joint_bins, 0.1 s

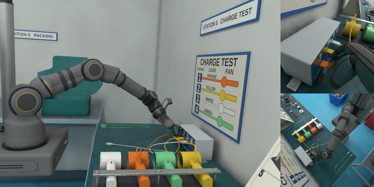R joints -26 58 -5 62 130 -57 -26, 662 105 40, 58 4 -82, 0 -100 -5, 4, tips 13 29 89, 15 52 92, 5 38 53. Torso joints 445. Base. Camera 345 -799 356, 15 98 -14, 99 -14 5

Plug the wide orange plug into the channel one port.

128 129 128 127 128 128 128 0 128 128 128 128 128 128 128 128 128 128 128 128 128
